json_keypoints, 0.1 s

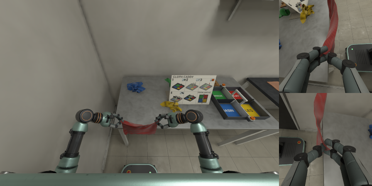R 401 -125 999, 19 67 -72, 97 0 25, 0, tips 0 -6 146, 12 6 148, -12 1 146. L 404 129 1000, 19 -68 -71, -97 1 -26, 0, tips 0 2 145, 12 -2 147, -12 -1 145. Base. Head 0 49. Camera 128 0 1610, 66 0 -75, 0 -100 0
{"right": {"points": [378.2, -205.8, 1085.5, 391.5, -125.4, 996.9, 410.8, -125.4, 1002.0], "thumb": [0.0, -6.1, 146.0], "index": [11.5, 6.3, 147.9], "middle": [-11.5, 0.7, 146.3]}, "left": {"points": [381.4, 209.8, 1085.6, 394.5, 128.8, 997.6, 413.8, 128.7, 1002.8], "thumb": [0.0, 1.8, 144.8], "index": [11.5, -2.4, 147.0], "middle": [-11.5, -1.1, 144.9]}, "base": [0.0, 0.0, 0.000], "head": [0.000, 0.849]}

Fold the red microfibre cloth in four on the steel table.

{"right": {"points": [410.9, -205.9, 1074.3, 424.9, -125.4, 985.8, 444.2, -125.5, 991.1], "thumb": [0.0, 17.0, 132.9], "index": [11.5, -14.8, 137.1], "middle": [-11.5, -14.8, 137.7]}, "left": {"points": [413.7, 209.5, 1074.8, 426.8, 128.7, 986.5, 446.1, 128.7, 991.7], "thumb": [0.0, -17.6, 133.4], "index": [11.5, 15.3, 137.8], "middle": [-11.5, 10.6, 139.0]}}
